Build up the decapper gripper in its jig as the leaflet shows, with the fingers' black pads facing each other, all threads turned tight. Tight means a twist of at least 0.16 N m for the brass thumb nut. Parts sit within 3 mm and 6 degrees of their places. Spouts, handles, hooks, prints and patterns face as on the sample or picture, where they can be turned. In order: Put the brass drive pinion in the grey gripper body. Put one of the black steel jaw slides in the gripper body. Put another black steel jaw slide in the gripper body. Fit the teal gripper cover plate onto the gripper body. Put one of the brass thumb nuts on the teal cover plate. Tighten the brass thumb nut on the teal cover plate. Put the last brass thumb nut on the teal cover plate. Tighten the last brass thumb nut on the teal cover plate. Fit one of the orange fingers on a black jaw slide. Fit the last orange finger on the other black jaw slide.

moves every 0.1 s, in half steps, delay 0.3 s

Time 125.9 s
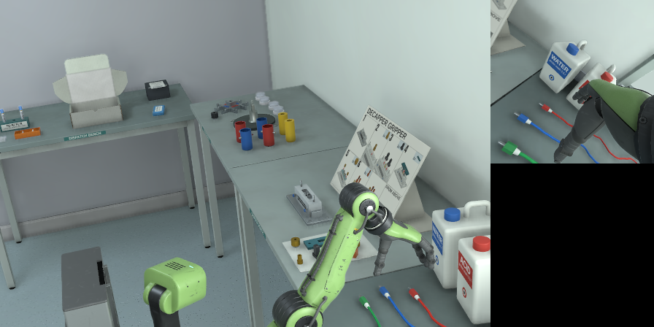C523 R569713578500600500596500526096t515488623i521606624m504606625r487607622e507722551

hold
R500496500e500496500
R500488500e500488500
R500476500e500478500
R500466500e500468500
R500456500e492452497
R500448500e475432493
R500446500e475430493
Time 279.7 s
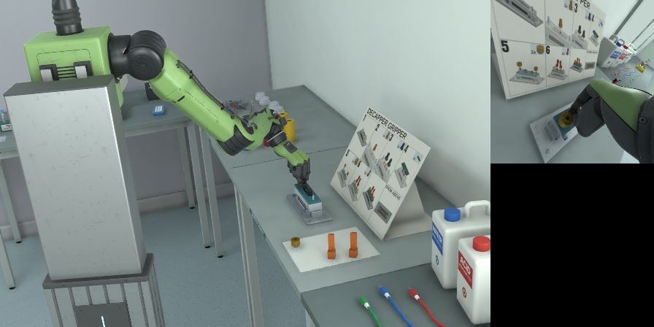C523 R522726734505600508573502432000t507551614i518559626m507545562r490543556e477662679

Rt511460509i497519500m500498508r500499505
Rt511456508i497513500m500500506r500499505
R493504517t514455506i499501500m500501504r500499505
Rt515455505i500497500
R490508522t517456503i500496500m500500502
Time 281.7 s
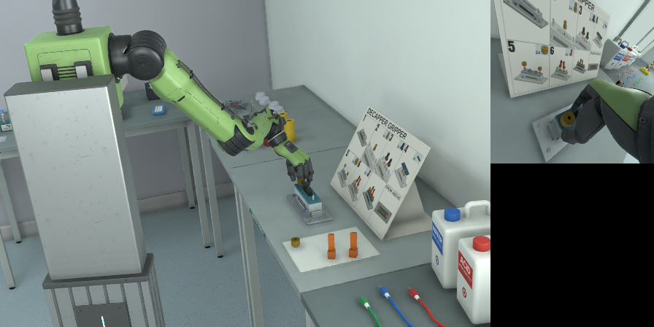C523 R523726735504600508578502437025t515518625i515574625m507543574r490541566e477663679

R501498501496470501500t500503500i500497500m499500500r500499500
R500500500493470501500t499499500i499503501r500500501
R499500501491470502500t499496501m500500501r500500501
R500500503491470502500
R500500503490470501500
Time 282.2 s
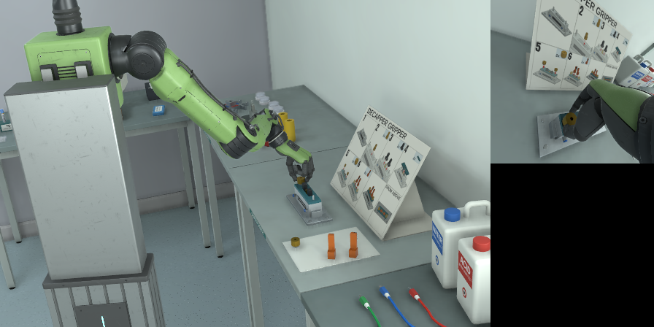C523 R523726736501600506591501459012t516526624i516565624m506543573r490540565e479663674

R500500503490470501500
R499500501490472501500
R499500501494482500500
hold
hold
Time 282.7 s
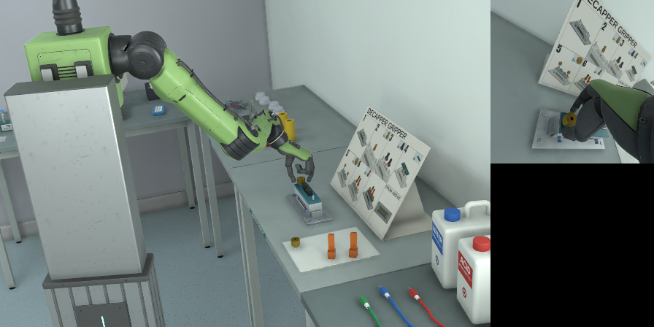C523 R523726737499600495599500489019t515522625i515571626m506544574r490540566e480662671

R499500501500500500500t500507500i500494500
hold
R499500501t500506500i500494500
R500500500501502499500t500501500i500494500
R500500500506512500500t501508498i501491498
R500500500508524500500t503524492i504476491m500500497r500500498
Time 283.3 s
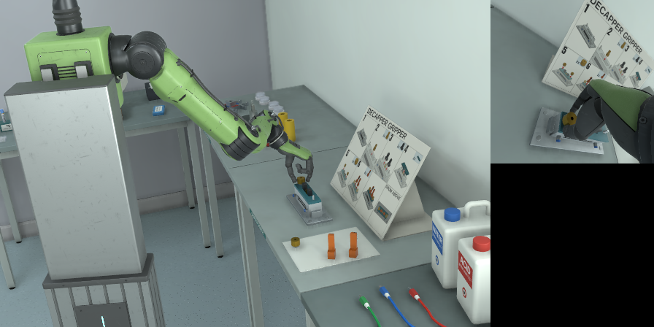C523 R523726737500600494600500494013t515527625i515567626m506543574r490540566e480662670

R499500499510530499500t505539482i507465481r500500497
R499500499510530499500t506542479i508461478m500500497r500500497
R499498499510530499500t507542479i508461478m500500497r500500497
R499498499509530498500m500500497r500500497
R499498499507530499500t510542479m500500497
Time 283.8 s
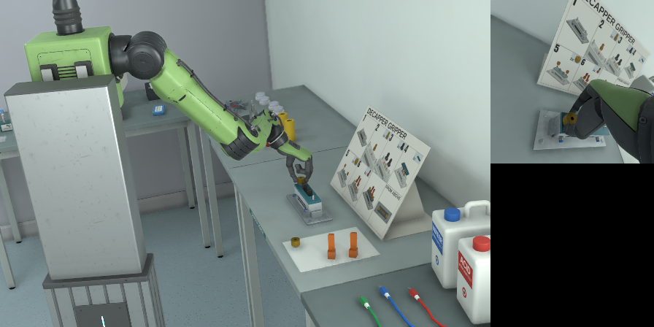C523 R523726737499600499598501479009t514529624i515563625m507544572r490540564e480663671

R499498499506528500500m500500497r500501497
R499498499503518500500
Rt515542479m500500497r500501497
hold
Rt516542478m500500497r500501498
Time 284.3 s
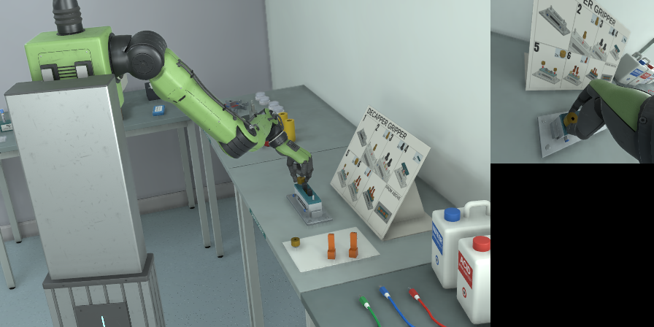C523 R523726737501600507589502454007t508531624i517562625m507544568r490541560e479663675

Rt513533486i504470485
Rt505512497i501489496m500500501r500500501
Rt500499500i500501500
Rt499498500i499502500
Rt500497500i500503500
Rt500497500i500503500
